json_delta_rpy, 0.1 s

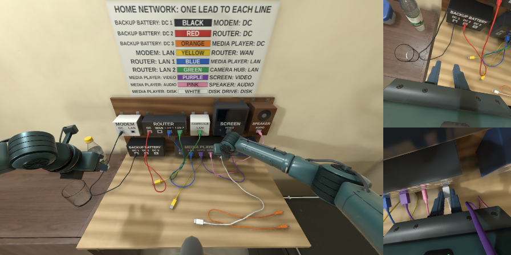R 631 -160 59, 48 0 -88, 0 -100 0, 15. L 416 318 219, 49 0 -87, 2 -100 0, 30. Base. Head 0 34. Camera 117 0 590, 83 0 -56, 0 -100 0

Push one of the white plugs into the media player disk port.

{"right": {"position": {"x": 3.1, "y": 0.2, "z": 0.1}, "grip": 0.00}, "base": {"forward": -0.3, "left": 0.0, "turn_left": 0.0}}
